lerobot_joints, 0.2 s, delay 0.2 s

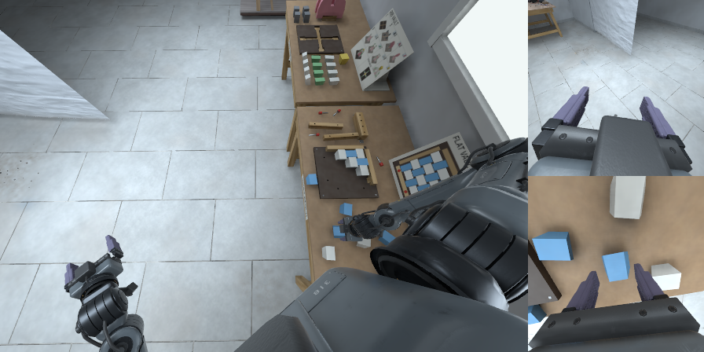R joints -26 79 -63 121 -2 -41 34, 36 -364 69, 0 0 -100, -79 61 0, 63. L joints -21 25 5 130 10 -50 13, 484 392 356, 86 25 -44, 20 -96 -17, 94. Torso joints 579. Base. Head -36 69. Camera 205 -33 926, 29 -21 -93, -59 -81 0
{"right_j1.pos": -25.6, "right_j2.pos": 78.9, "right_j3.pos": -62.5, "right_j4.pos": 120.6, "right_j5.pos": -1.9, "right_j6.pos": -40.7, "right_j7.pos": 33.8, "right_grip.pos": 67, "left_j1.pos": -21.5, "left_j2.pos": 24.6, "left_j3.pos": 4.9, "left_j4.pos": 130.0, "left_j5.pos": 10.0, "left_j6.pos": -50.4, "left_j7.pos": 12.5, "left_grip.pos": 100, "t1.pos": 578.9, "forward.pos": 0.0, "left.pos": 0.0, "turn_left.pos": 0.0, "pan.pos": -36.2, "tilt.pos": 68.8}

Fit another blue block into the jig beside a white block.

{"right_j1.pos": -25.4, "right_j2.pos": 78.1, "right_j3.pos": -62.5, "right_j4.pos": 119.7, "right_j5.pos": -2.1, "right_j6.pos": -40.6, "right_j7.pos": 33.3, "right_grip.pos": 67, "left_j1.pos": -21.5, "left_j2.pos": 24.6, "left_j3.pos": 5.0, "left_j4.pos": 130.0, "left_j5.pos": 9.9, "left_j6.pos": -50.4, "left_j7.pos": 12.5, "left_grip.pos": 100, "t1.pos": 578.8, "forward.pos": 0.0, "left.pos": 0.1, "turn_left.pos": 0.0, "pan.pos": -36.2, "tilt.pos": 68.8}
